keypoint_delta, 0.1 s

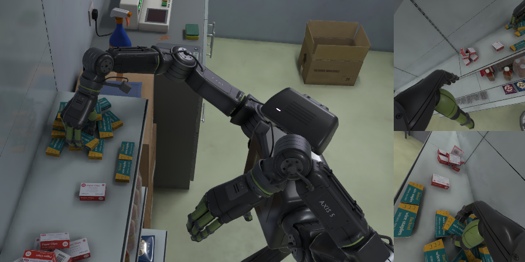R -236 1020 939, 1 100 0, -49 0 -87, 34, tips 15 20 124, 24 70 126, 6 70 125, -10 40 66, -22 39 60. L 112 832 560, 0 100 0, 98 0 22, 96, tips 15 12 123, 21 -106 124, 4 -106 125, -13 -107 122, -28 -104 102. Base. Camera 2302, 5 72 70, 100 -8 0

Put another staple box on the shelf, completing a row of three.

R500500500491500486507500515t501513498i499495499m500499499r500500497l501500498 L500500500 B500500500
